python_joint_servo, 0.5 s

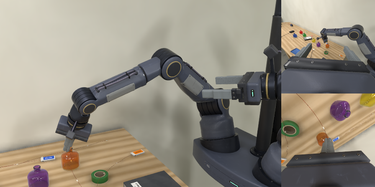R joints -21 58 -38 55 -15 61 124, 671 -278 121, 20 -42 -89, 85 -38 37, 0. L joints -8 -18 -12 117 62 57 86, 383 135 416, 51 -84 -16, -85 -53 4, 110. Torso joints 509. Base. Camera 941 718 654, -47 -82 -31, -87 50 0
right.servo_j([-0.375, 1.021, -0.667, 0.964, -0.259, 1.069, 2.163])
right.gripper.move(0.000)
left.servo_j([-0.134, -0.308, -0.207, 2.044, 1.074, 0.996, 1.499])
left.gripper.move(0.110)
torso.move(0.509)
base.move(0.000, 0.000, 0.000)

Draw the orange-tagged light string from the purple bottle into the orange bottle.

right.servo_j([-0.211, 0.826, -0.485, 1.120, -0.060, 0.878, 2.015])
